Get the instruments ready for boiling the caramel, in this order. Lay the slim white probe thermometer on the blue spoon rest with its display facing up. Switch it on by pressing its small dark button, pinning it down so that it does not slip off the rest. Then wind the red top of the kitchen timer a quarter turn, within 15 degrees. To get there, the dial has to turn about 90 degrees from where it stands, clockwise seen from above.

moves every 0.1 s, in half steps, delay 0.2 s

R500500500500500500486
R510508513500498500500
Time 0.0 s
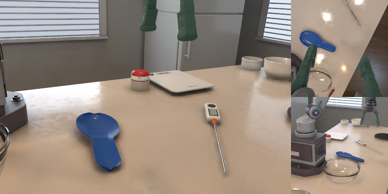C521 R510517359500600500548500412100

R522522532500494500473
R538538554500482500500
R554552572500468498486
R564560585500456498500
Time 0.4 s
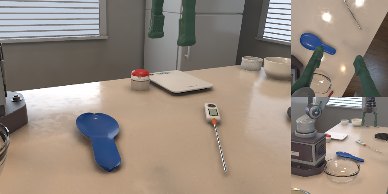C521 R514520364500600500551500414073

R567562591500450498482
R567564593500448498500
R567566593500448498500
R567570591500448496500
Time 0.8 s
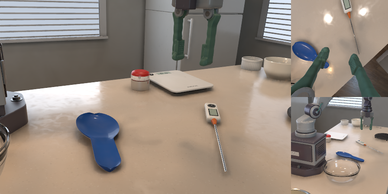C521 R528533382501600499576499435045

R566574587500448496500
R559572576500454498500
R545568563502464498500
R538564550502472498500
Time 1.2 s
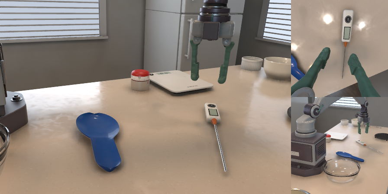C521 R542548401502600499595498468045

R528556535500484498500
R519546522
R509524511
hold
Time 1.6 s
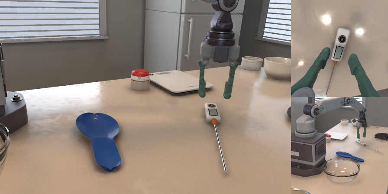C521 R549561411502600499599497485045

R502500500
hold
hold
R498520500
R496538500500498502500
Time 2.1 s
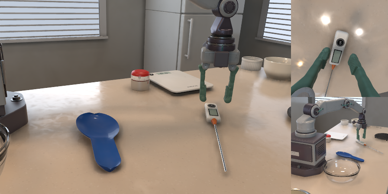C521 R550564412503600499599497485045

R496542500
R498532500502500502478
R498518500
R500508500
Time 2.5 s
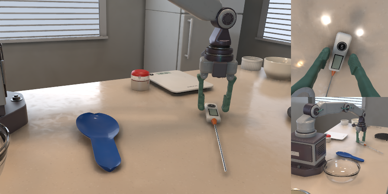C521 R549571412502600499599498485045

hold
hold
hold
hold
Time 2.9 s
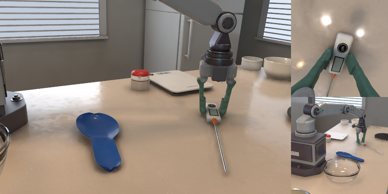C521 R549572412501600500599499485033

hold
R496478498
R492454497
R483448492498498500500
R470458487498496500500
R464464484500494500500
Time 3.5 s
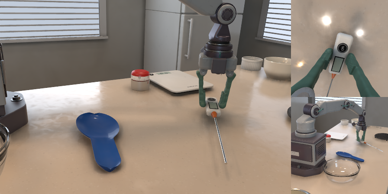C521 R548566411502600500599498485033

R460466482500494502500
R445478476500492502500
R432490469500488502500
R426494468500486502500
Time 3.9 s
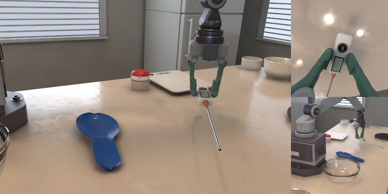C521 R540558408502600500599498490033

R415496463498484502500
R403498457498482502500
R392500454500480502500
R388500452500478504500
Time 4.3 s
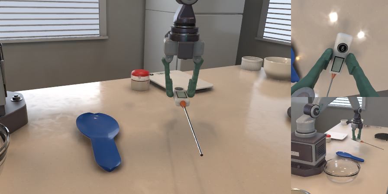C521 R522557400502600500600498501033

R386502450498478504500
R386502450498478504500
R392510454500482504500
R405522460500486502500
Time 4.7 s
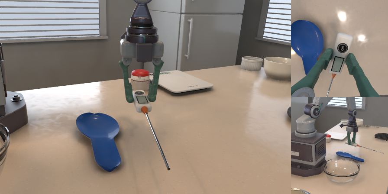C521 R498557390501600500598499517033

R432534471498490502500
R464540486
R485530494
hold
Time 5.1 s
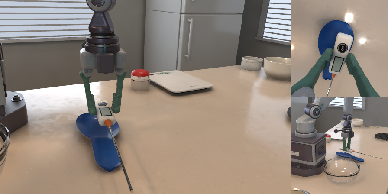C521 R481563383500600500596500527033

hold
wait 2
R500502500
R498506500
R498508500
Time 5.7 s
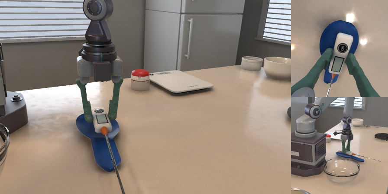C521 R480565382500600500596500527033

R498510500500502500500
R498510500
R500510500
R500510500
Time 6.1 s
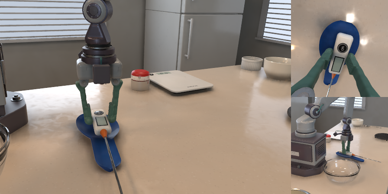C521 R480567382500600500597500526033

R500510502
R500510500
R500500500
hold
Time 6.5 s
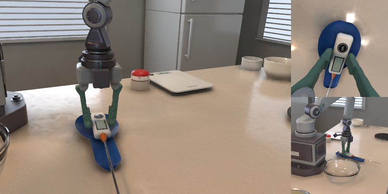C521 R480569382500600500597500526033

hold
hold
hold
hold
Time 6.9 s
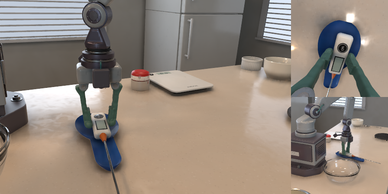C521 R480569382500600500597500526033

R500500500500500500511
hold
hold
hold
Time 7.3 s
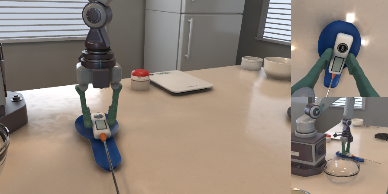C521 R480569382500600500597500526033

hold
hold
R500496502
R500486502
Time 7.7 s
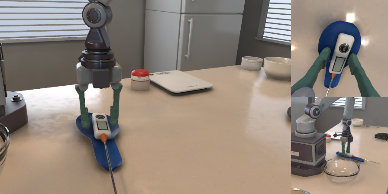C521 R480569382500600500597500526044

R498478504
R497476512
R496478521500500500489
R493486525
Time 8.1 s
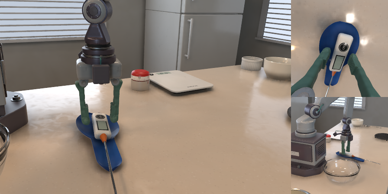C521 R480566383500600500597500526044

R493494523
R497500512
hold
R500500500
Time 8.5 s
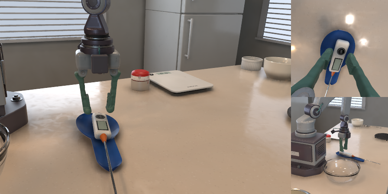C521 R478563388500600500597500526033

hold
hold
hold
R500502500500500500468
R502504502
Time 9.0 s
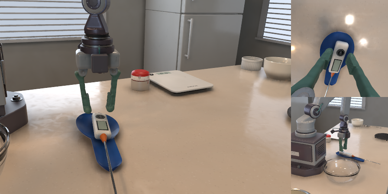C521 R478563388500600500597500526033

R504508502
R502510502
R502510502
R502510502
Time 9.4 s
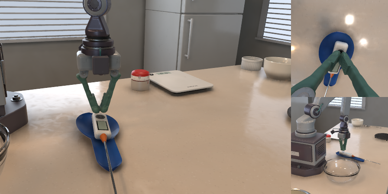C521 R479564388500600500597500526000

R500510500
R500510500
R500510500
R500510500
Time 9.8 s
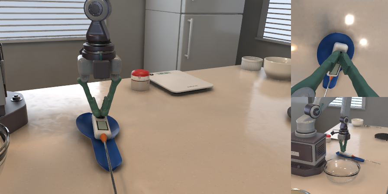C521 R479567389500600500597500526000

R500500500
hold
hold
hold
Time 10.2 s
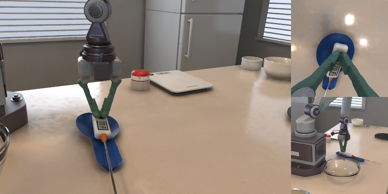C521 R479567389500600500597500526000

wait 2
R500496500
R500476502
R503452510
R510436535
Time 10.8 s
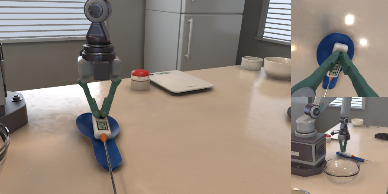C521 R479566389500600500597500526000

R519434564500500500540
R528454591500500500540
R535478611500500500540
R533490619500500500540
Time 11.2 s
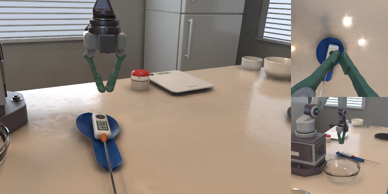C521 R482553398500600500597500526007

R534494621502500500540
R536496621502500500534
R534498621
R534502621
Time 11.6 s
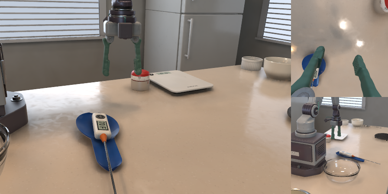C521 R490550424500600499597500526079

R535508619
R533514611
R527518600
R523518576
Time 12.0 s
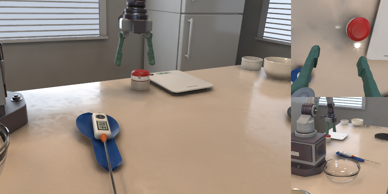C521 R497551449500600499597500526088

R516514551
R509510525
R501504510
R500500502
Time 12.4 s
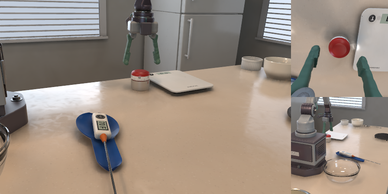C521 R502554464500600499597500526088

hold
hold
hold
R498516500
R496530498
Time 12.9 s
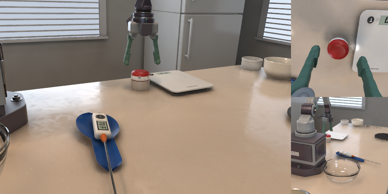C521 R502554464500600500597500526088

R496536498
R496536500500500500492
R498530500
R500522500500500500462
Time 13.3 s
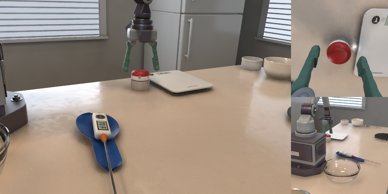C521 R501560464500600500597500526088

R500512500
R500504500
hold
hold
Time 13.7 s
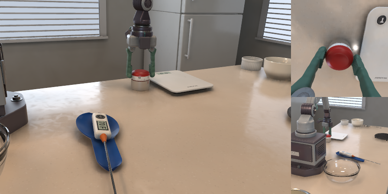C521 R501564464500600500597500526061

R500510498
R498516498500502500500
R498518498500514500500
R498518498500530500500
R498518498500554500500
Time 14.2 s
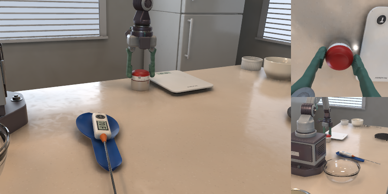C521 R501564464500600500597500524060

R498518498500576500500
R498518498500588500500
R498518498500594500500
R498518496500596500500
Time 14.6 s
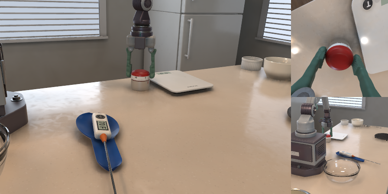C521 R501564464500600500598500480060

R496518496500594502500
R496518496500592502500
R496518496500586502500
R496516496500566502500
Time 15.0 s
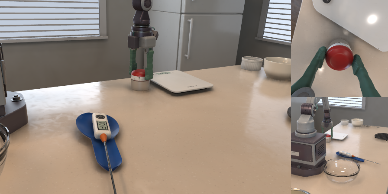C521 R501564464501600500563500422060

R496516496500544502500
R496516498500522502500
hold
hold
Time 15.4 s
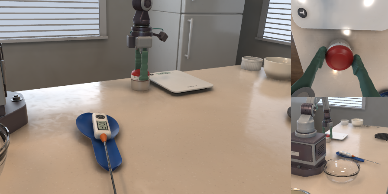C521 R501564464501600500525500403060

R496512498500500502510
R498506500500500502530
R500500500
R500488500
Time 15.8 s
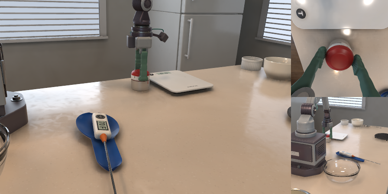C521 R501565464500600500523500403068

R500468500
R500446500
R500426500
R500416500
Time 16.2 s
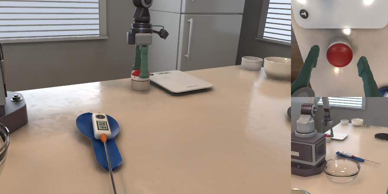C521 R501560464500600500523500403090

R500426500
R500448500
R500472500
hold
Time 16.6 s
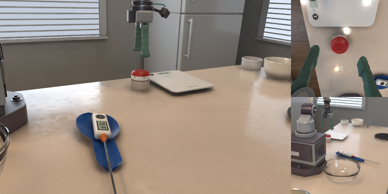C521 R501544464500600500523500403090

hold
hold
hold
hold
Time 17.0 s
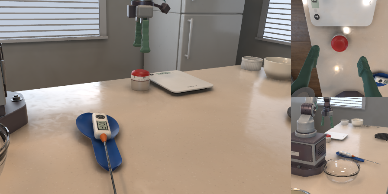C521 R501542464500600500523500403090

hold
hold
hold
hold
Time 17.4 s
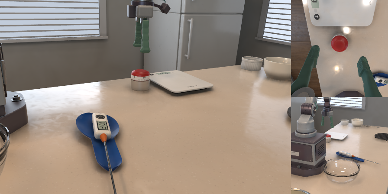C521 R501542464500600500523500403090

hold
hold
hold
hold
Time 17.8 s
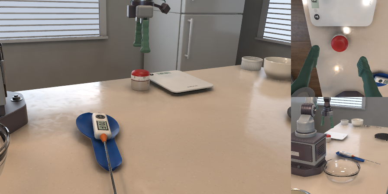C521 R501542464500600500523500403090

done
